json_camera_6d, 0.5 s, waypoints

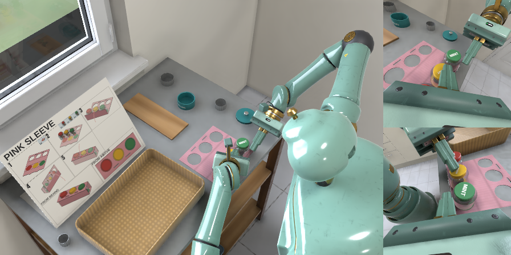R 219 70 1407, -51 86 3, -78 -48 41, 0. L 149 88 1367, 22 -29 93, 96 20 -17, 0. Base. Camera 1189, -1 -64 -77
{"right": {"position": [0.219, 0.070, 1.407], "rotation": [-0.369, -0.187, -0.910, -0.776, -0.477, 0.412], "gripper": 0.000}, "left": {"position": [0.149, 0.088, 1.367], "rotation": [0.142, -0.935, -0.325, 0.964, 0.205, -0.169], "gripper": 0.000}, "base": [0.000, 0.000, 0.000]}

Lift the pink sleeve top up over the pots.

{"right": {"position": [0.188, 0.021, 1.396], "rotation": [-0.373, -0.187, -0.909, -0.773, -0.480, 0.416], "gripper": 0.046}, "left": {"position": [0.147, 0.097, 1.378], "rotation": [0.141, -0.947, -0.289, 0.965, 0.196, -0.174], "gripper": 0.000}, "base": [0.000, 0.000, 0.000]}
